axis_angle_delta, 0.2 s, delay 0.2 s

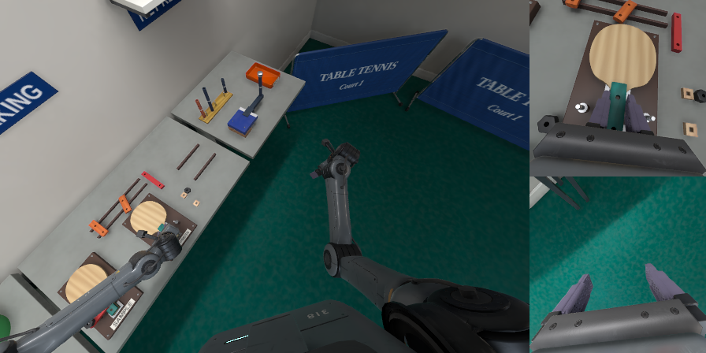R 474 -354 95, 17 9 -98, 37 -93 -2, 94. L 381 404 52, 45 45 -77, 71 -70 0, 29. Base. Camera 215 -13 865, 35 -9 -93, -24 -97 0

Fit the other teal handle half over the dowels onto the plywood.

right position: -0.1 -0.1 0.0; rotation: -0.63 0.77 0.01 0.1
left position: -0.4 -0.3 -1.1; rotation: -0.48 0.83 -0.28 0.7; gripper: 0.0
base: 0.0 0.0 0.0
